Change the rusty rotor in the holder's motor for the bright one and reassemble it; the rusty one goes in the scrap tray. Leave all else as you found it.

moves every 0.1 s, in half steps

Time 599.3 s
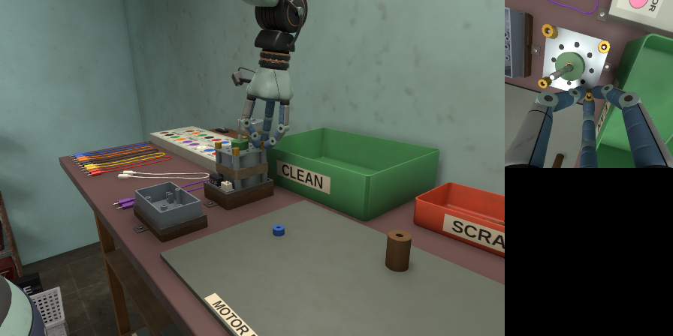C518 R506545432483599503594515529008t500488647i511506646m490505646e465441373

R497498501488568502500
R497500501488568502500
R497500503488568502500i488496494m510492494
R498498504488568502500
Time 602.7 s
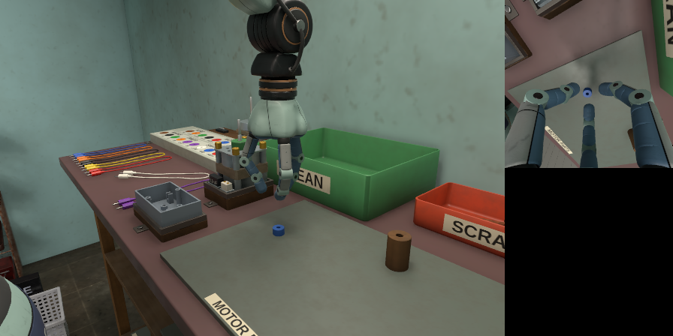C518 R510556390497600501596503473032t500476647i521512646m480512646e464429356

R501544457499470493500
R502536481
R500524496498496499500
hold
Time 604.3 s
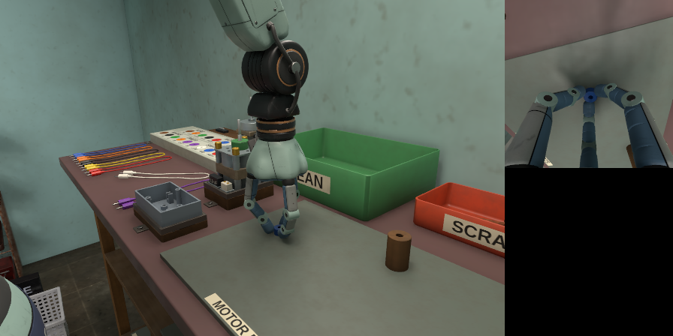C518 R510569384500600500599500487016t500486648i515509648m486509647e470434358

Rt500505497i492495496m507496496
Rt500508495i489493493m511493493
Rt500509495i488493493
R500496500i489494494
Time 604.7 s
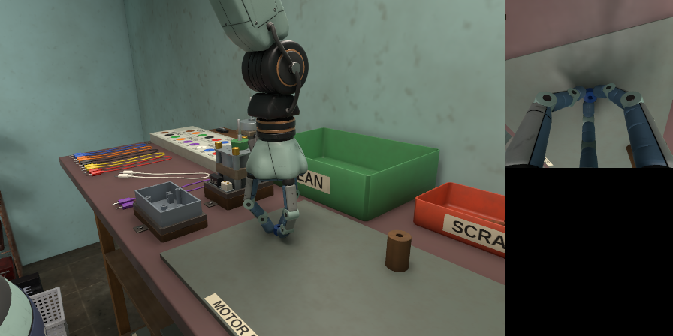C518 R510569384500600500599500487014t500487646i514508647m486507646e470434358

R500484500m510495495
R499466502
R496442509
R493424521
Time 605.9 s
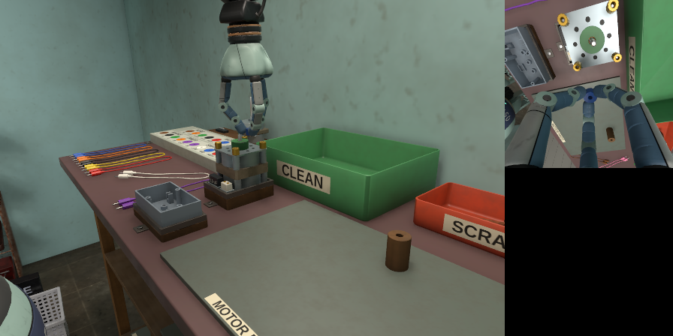C518 R498532419500600500599500487014t500487646i514508647m486507646e452424360

R473446582
R477454573
R483470554
R490488533
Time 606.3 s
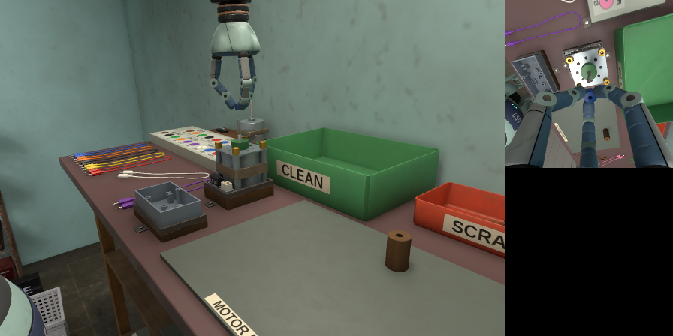C518 R494523433500600500599500487014t500487646i514508647m486507646e450426366

R495498515
hold
hold
hold
hold
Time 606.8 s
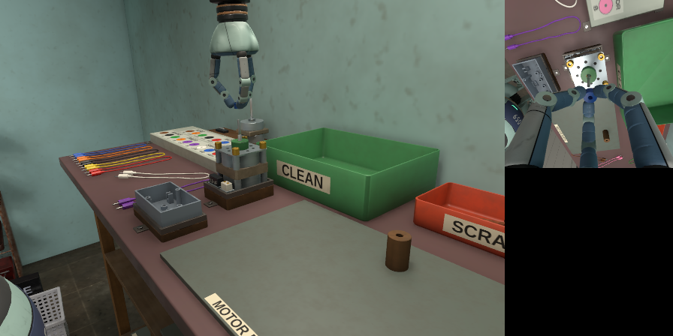C518 R493523434500600500599500487014t500487646i514508647m486507646e450427367

R499512497
R497524497
R497526497
R501522498
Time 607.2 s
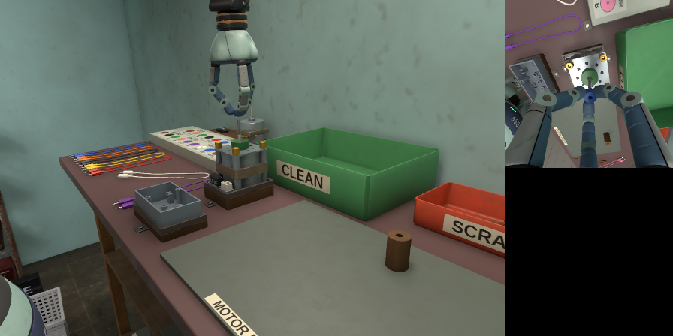C518 R493528434500600500599500487014t500487646i514508647m486507646e451427367

R500520500
R500520500
R500526500
R500532500
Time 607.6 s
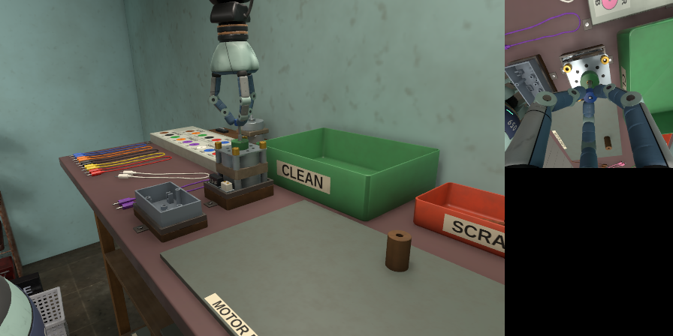C518 R493533434500600500599500487014t500487646i514508647m486507646e452429369

R500530500
R500526500
R500514500
hold
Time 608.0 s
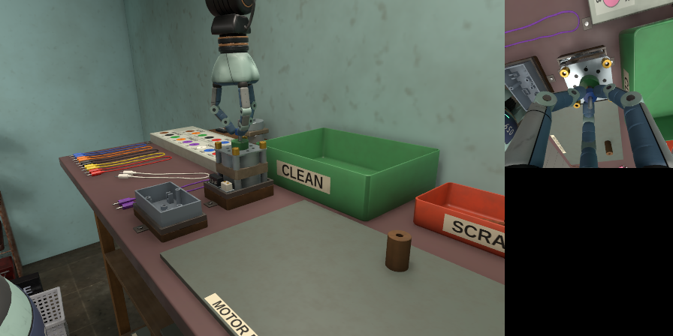C518 R493537434500600500599500487014t500487646i514508647m486507646e453431371

Rt500507497i489494494m511495495
R500502500
Rt500505497i491496495m508496496
Rt500502499i497499499m503499499
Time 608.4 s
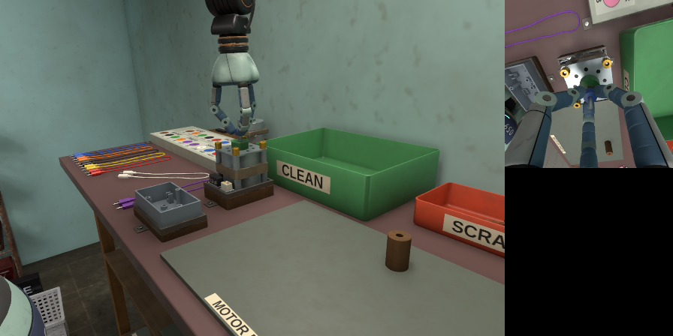C518 R493537434500600500599500487014t500486646i514508646m486508646e453431370

R500498500t500499500i501501500m499500500
R500486500t500497500i503502500m497502500
R500468500t500495500i504502500m496502500
R500442500t500482500i515508500m485509500
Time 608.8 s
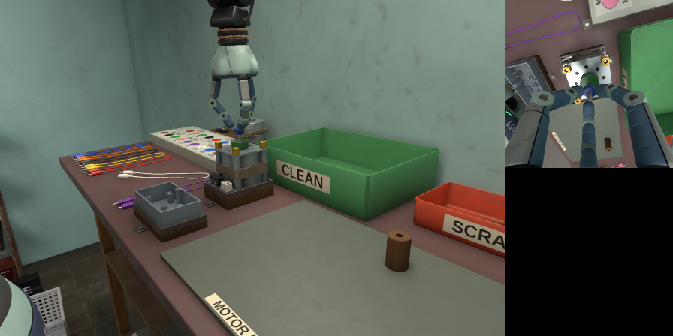C518 R493532434500600500599500487022t500482646i517510647m483509646e452429369

R496422498t500473500i521512500m478513500
R485412489m482511500
R470412478t500487500m489507500
R457416468
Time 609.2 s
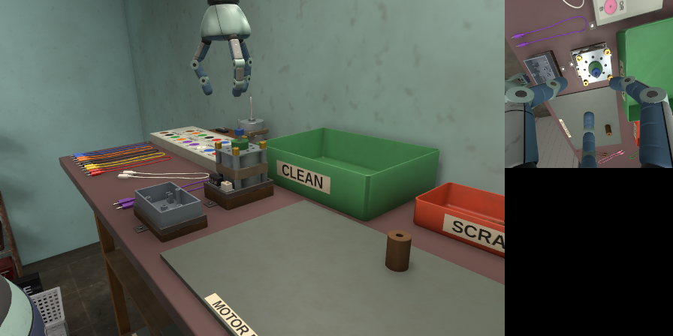C518 R488514430500600500599500487068t500457646i536521647m464521647e447423362

R452422464498502499500
R460444472
R473462482
R488482493
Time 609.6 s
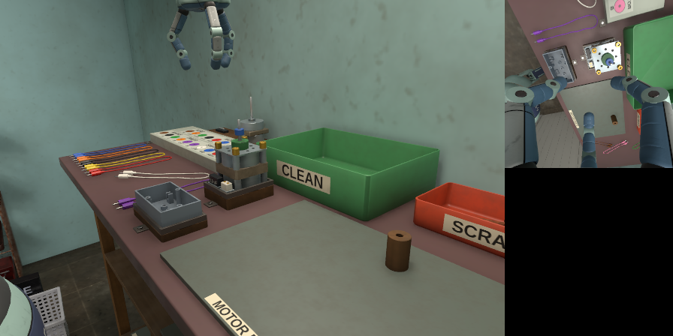C518 R481503425501600500599499487070t500457647i537521647m463521647e440416353

hold
hold
hold
hold
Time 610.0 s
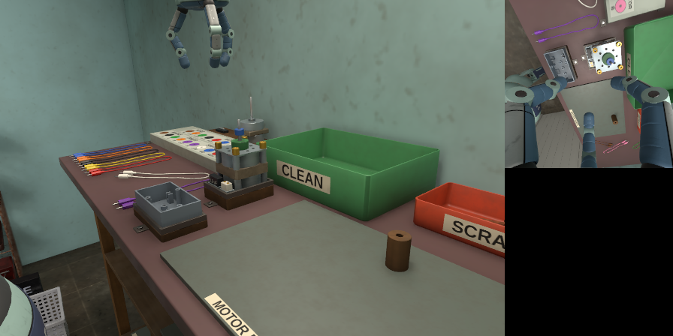C518 R481502425500600500599500487070t500457647i537521647m463521647e439416353

hold
hold
hold
hold
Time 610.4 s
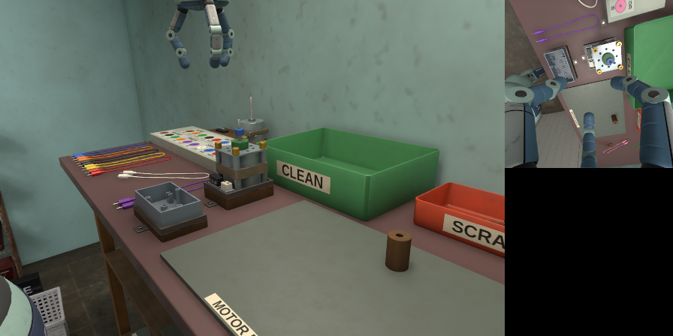C518 R481503425500600500599500487070t500457647i537521647m463521647e439416353

hold
hold
hold
hold
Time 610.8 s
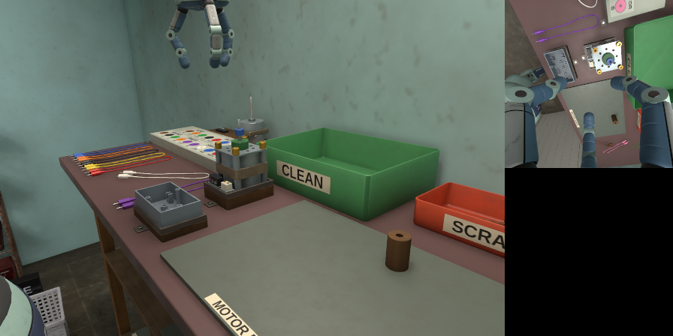C518 R481503425500600500599500487070t500457647i537521647m463521647e439416353

done
